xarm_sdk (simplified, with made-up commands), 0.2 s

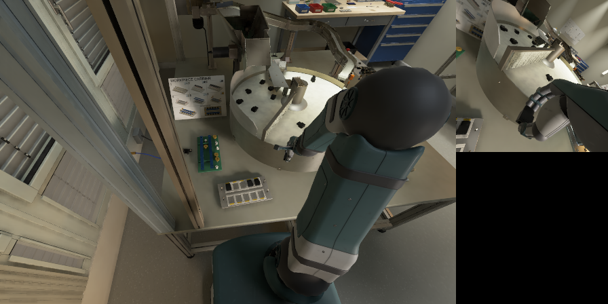R 481 -138 274, 2 5 -100, 91 -42 0, 34, tips 15 22 124, 24 71 125, 7 71 125. Base. Camera 15 167 919, 62 -5 -79, -8 -100 0
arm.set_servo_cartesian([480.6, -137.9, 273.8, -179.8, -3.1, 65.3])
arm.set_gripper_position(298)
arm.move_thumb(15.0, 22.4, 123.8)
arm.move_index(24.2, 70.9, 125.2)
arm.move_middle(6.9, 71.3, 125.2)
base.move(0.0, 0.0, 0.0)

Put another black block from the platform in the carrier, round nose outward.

arm.set_servo_cartesian([474.5, -92.3, 244.4, -179.7, -3.1, 70.8])
arm.set_gripper_position(170)
arm.move_thumb(15.8, 30.6, 122.1)
arm.move_index(23.6, 65.8, 124.3)
arm.move_middle(6.6, 66.0, 123.9)
